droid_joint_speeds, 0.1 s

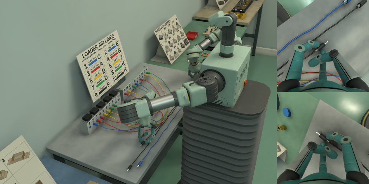R joints 92 74 -124 125 -155 103 118, 329 -478 22, -1 -42 -91, 2 91 -42, 29, tips 0 29 103, 17 9 146, -17 10 146. L joints 82 46 -113 131 -156 121 136, 346 298 22, 1 43 -90, 3 90 43, 28, tips 0 -28 103, 17 -10 147, -16 -10 147. Torso joints 397. Base. Camera -312 1406 1160, 43 -72 -54, -87 -49 -5

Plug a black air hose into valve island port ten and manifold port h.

[0.00, 0.00, 0.00, 0.00, 0.00, 0.00, 0.00, 0.80, 0.000, 0.000, 0.000, 0.000, 0.000, 0.000, 0.000, 0.000, 0.000, 0.00, 0.00, 0.00, 0.00, 0.00, 0.00, 0.00, 0.80, 0.000, 0.000, 0.000, 0.000, 0.000, 0.000, 0.000, 0.000, 0.000, 0.000, 0.000, 0.000, 0.00]
